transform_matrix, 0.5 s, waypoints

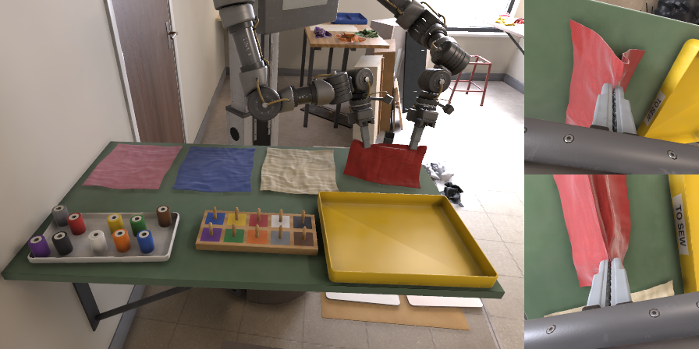R 428 13 111, 36 -1 -93, 66 -70 27, 2. L 538 118 112, 8 -29 -95, 67 -70 27, 2. Base. Camera 933 -938 664, -60 57 -55, 68 73 1
right matrix: 0.655 0.663 0.363 0.428 0.715 -0.699 -0.014 0.013 0.245 0.268 -0.932 0.111; gripper: 0.002
left matrix: 0.742 0.665 0.081 0.538 0.656 -0.698 -0.288 0.118 -0.135 0.267 -0.954 0.112; gripper: 0.002
base: 0.000 0.000 0.000

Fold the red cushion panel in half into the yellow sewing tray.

right matrix: 0.630 0.631 0.452 0.438 0.740 -0.665 -0.103 0.005 0.236 0.399 -0.886 0.167; gripper: 0.000
left matrix: 0.755 0.633 0.172 0.547 0.643 -0.662 -0.384 0.109 -0.129 0.401 -0.907 0.168; gripper: 0.000
